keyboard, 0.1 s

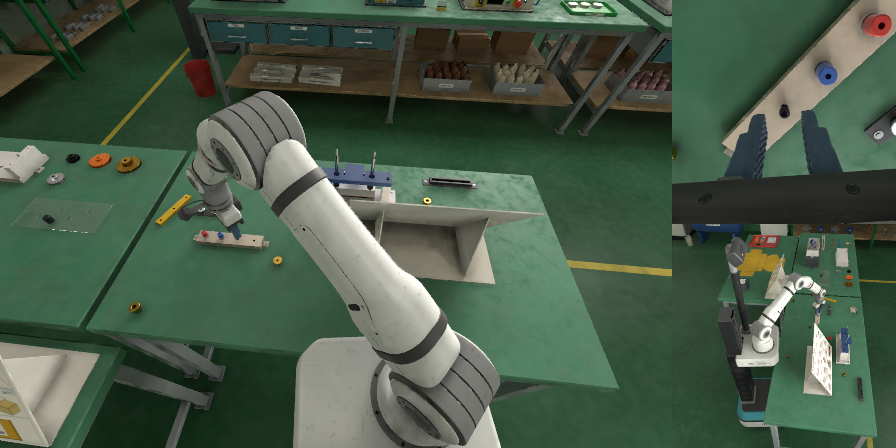R -298 704 497, 0 100 0, -67 0 74, 28. Base. Head -2 53. Camera 764, 0 80 60, 100 0 0

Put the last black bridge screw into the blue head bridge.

> f4
